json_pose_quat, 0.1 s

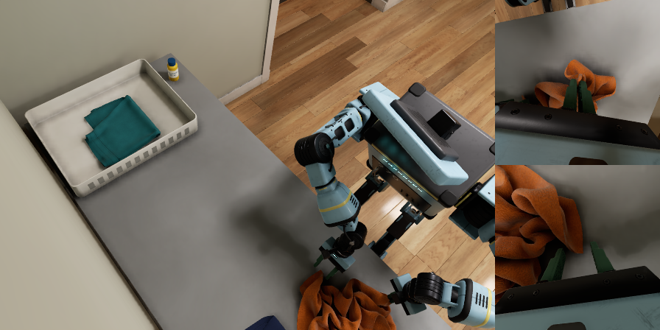R 499 36 36, 42 1 -91, 1 -100 0, 47. L 411 253 98, 0 -13 -99, 34 93 -13, 5. Base. Camera 1031 120 1367, -38 -37 -84, -76 65 6
{"right": {"position": [0.499, 0.036, 0.036], "rotation": [0.002, -0.976, -0.003, -0.217], "gripper": 0.047}, "left": {"position": [0.411, 0.253, 0.098], "rotation": [0.013, 0.172, 0.983, -0.066], "gripper": 0.005}, "base": [0.000, 0.000, 0.000]}

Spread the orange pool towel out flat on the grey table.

{"right": {"position": [0.509, 0.036, 0.025], "rotation": [0.003, -0.976, -0.003, -0.217]}, "left": {"rotation": [0.013, 0.174, 0.982, -0.067], "gripper": 0.000}}
